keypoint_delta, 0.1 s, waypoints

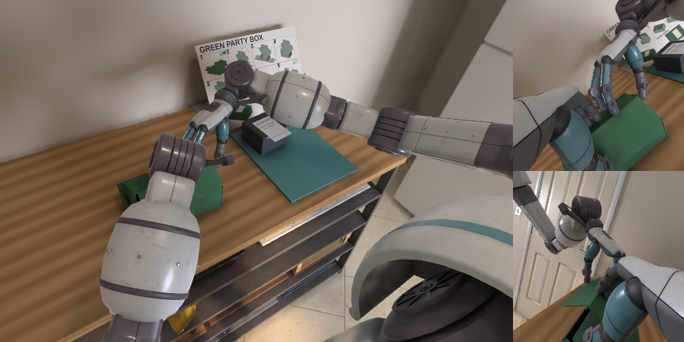R -79 636 651, -8 85 -52, -64 -45 -63, 72, tips 21 12 153, 30 104 155, 6 105 155. L -143 631 569, -6 99 10, 44 12 -89, 72, tips 21 -12 153, 30 -104 155, 6 -104 154. Base. Camera 1650, 7 71 70, 100 -9 0

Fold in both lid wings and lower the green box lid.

R497488522496499497504502501t500499500i500499500m500499500 L501501501501500495496499503t500500500i500500500m500500500 B500500500
